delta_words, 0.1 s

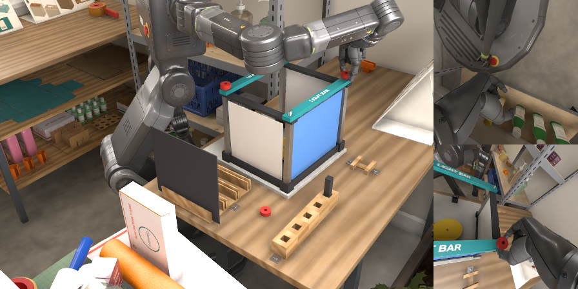R 339 560 1164, -1 100 0, -25 0 97, 12, tips 15 27 124, 15 66 125, 6 43 68, -10 41 61, -21 40 55. L -216 1240 1803, -10 68 73, -30 -72 63, 27, tips 15 -17 124, 15 -76 126, 7 -44 74, -10 -40 66, -21 -39 59. Base. Camera 1629, -3 56 83, 100 5 0

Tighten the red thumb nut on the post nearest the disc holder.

R near 1 cw 19 close 12t500504499i500496499m500500500r500500500l500500501 L right 0 close 1t500500500i500501500m500500500r500500499l500500500 B500500500
